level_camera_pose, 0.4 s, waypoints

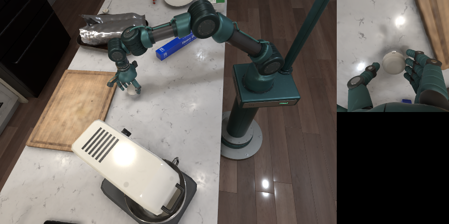R -271 810 646, 0 100 0, -76 0 65, 62, tips 0 -42 144, 35 38 147, 12 38 147, -12 38 147, -35 37 147. Camera 1790, -9 85 51, 99 10 0
R432702411500600500424500565062t500500500i500500500m500500500r500500500l500500500

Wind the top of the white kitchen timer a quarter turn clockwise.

R432704411500600500424500565043t500511498i500492499m500493499r500493499l500493500
